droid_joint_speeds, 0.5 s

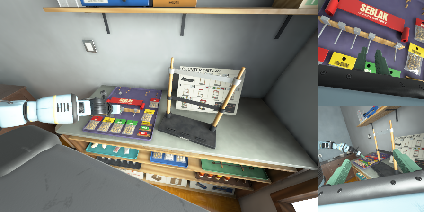R joints -4 46 29 109 146 -69 106, 361 -366 294, 40 90 18, 91 -40 -1, 101. L joints 84 76 -98 110 31 -49 -99, 500 457 85, 66 18 -73, 30 -95 4, 21. Torso joints 502. Base. Head 21 42. Camera 111 30 584, 69 26 -67, 35 -94 0

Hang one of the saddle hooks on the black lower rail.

[0.00, 0.00, 0.00, 0.00, 0.00, 0.00, 0.00, 0.08, -0.10, -0.03, -0.04, -0.15, -0.22, 0.23, -0.04, 0.81, 0.000, 0.000, 0.000, 0.000, 0.00, 0.00]
